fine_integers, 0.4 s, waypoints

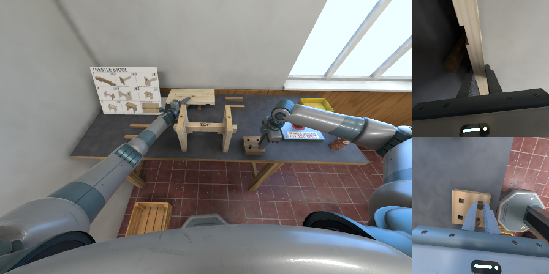R 513 -339 61, 0 1 -100, -100 10 0, 18. L 915 62 62, 84 -52 -17, 18 -1 98, 26. Base. Head -4 54. Camera 130 -7 702, 58 -4 -81, -7 -100 0
51314,-33891,6066,-21057,23270,80,1764,91503,6222,6187,15219,9362,6814,2596,0,0,0,-690,9421

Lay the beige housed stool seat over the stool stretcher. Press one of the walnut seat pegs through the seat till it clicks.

51343,-33871,9352,-21059,23273,81,0,91482,6281,9022,15282,9367,6750,0,7,0,0,-688,9415
